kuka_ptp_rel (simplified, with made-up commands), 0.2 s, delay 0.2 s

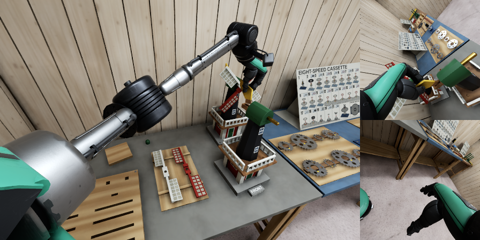R joints -58 11 36 108 76 -37 -57, 115 -449 791, 1 1 -100, 100 0 1, 96, tips 15 -12 123, 21 106 124, 4 106 125, -13 107 122, -28 104 102. L joints 84 11 -51 48 53 -73 -16, 692 88 1219, 15 19 -97, -78 63 0, 1, tips 15 -39 124, 23 -55 125, 6 -55 125, -10 -42 56, -22 -42 51. Torso joints 392. Base. Head 29 34. Camera 84 42 1469, 72 40 -57, 48 -88 -1

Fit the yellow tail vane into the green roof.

L: PTP_REL {A1 -0.95, A2 0.94, A3 0.36, A4 1.82, A5 0.27, A6 0.65, A7 -0.31}
L: GRIP(0.0)
